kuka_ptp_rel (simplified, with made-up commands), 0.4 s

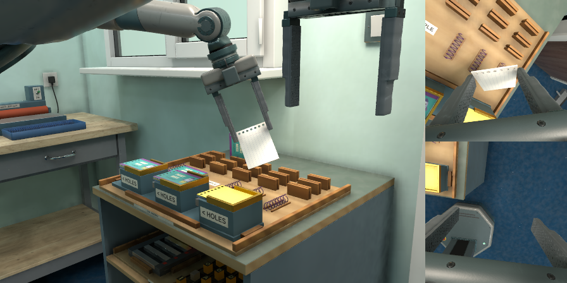R joints 120 46 -107 114 -69 87 -115, 529 -234 289, 0 0 -100, 0 -100 0, 128. L joints 102 28 -105 93 93 -61 109, 705 70 181, 25 -23 -94, 65 -68 34, 74. Torso joints 710. Base. Camera 42 -500 360, 67 71 -23, 72 -69 -3

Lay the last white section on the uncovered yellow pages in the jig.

R: PTP_REL {A1 0.08, A2 0.01, A3 0.05, A4 -0.07, A5 0.10, A6 0.10, A7 -0.07}
L: PTP_REL {A1 -6.94, A2 8.71, A3 3.40, A4 7.48, A5 10.59, A6 8.42, A7 15.63}
L: GRIP(71.5)
SET_torso({t1 -1.2})
